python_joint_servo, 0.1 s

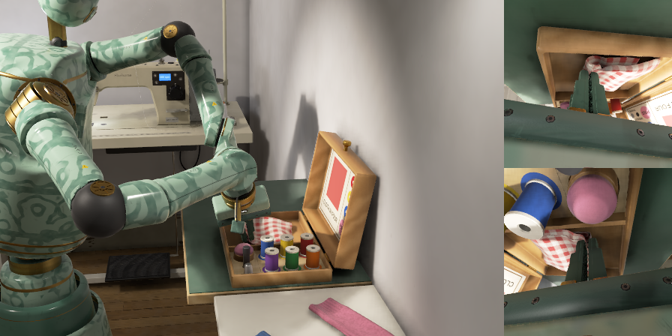R joints 59 64 -54 110 -117 80 -78, 502 -259 38, 18 43 -88, -98 1 -20, 4. L joints 123 -14 -138 85 119 -11 172, 506 -163 40, 19 -54 -82, 97 0 23, 2. Torso joints 241. Base. Camera 327 -1482 619, 14 93 -33, 99 -15 0
right.servo_j([1.028, 1.111, -0.938, 1.914, -2.050, 1.397, -1.356])
right.gripper.move(0.004)
left.servo_j([2.155, -0.244, -2.408, 1.478, 2.081, -0.190, 2.996])
left.gripper.move(0.002)
torso.move(0.241)
base.move(0.000, 0.000, 0.000)

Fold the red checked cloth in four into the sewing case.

right.servo_j([1.026, 1.112, -0.937, 1.914, -2.049, 1.396, -1.356])
right.gripper.move(0.031)
left.servo_j([2.157, -0.244, -2.408, 1.480, 2.082, -0.191, 2.997])
left.gripper.move(0.035)
